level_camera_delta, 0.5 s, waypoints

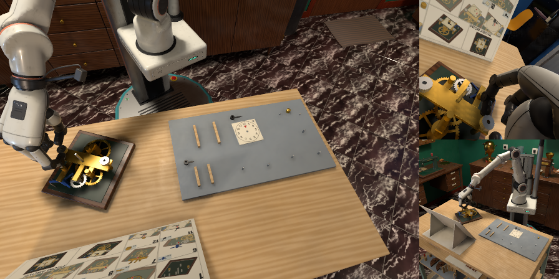R -388 593 282, 1 100 -2, -25 -1 -97, 5, tips 7 46 154, 39 82 156, 9 64 99, -14 59 88, -31 58 79. Base. Camera 661, 4 87 49, 100 -5 0

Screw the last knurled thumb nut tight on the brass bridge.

R501501500501499501495t508507499i497494499m500500502r500500501l501500501 B500500500
